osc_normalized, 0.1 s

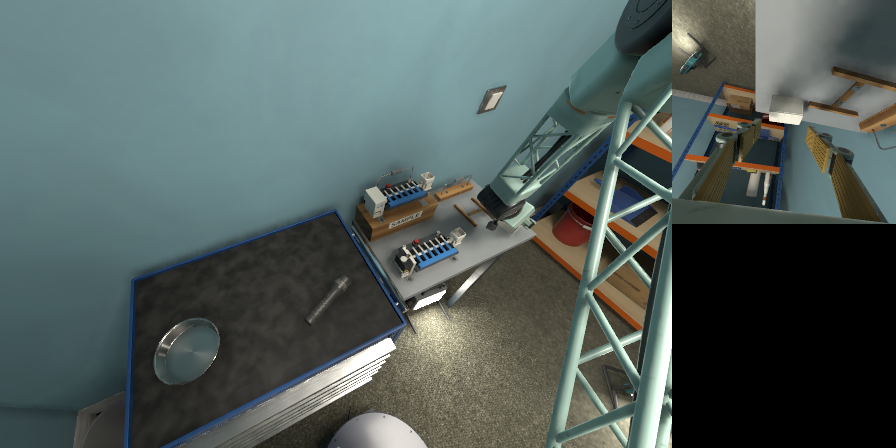R 942 147 101, 73 -24 -65, 31 95 0, 89. Camera 38 259 819, 48 40 -78, 64 -77 0

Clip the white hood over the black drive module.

[0.016, -0.006, -0.025, 0.000, 0.000, 0.000, -0.01]
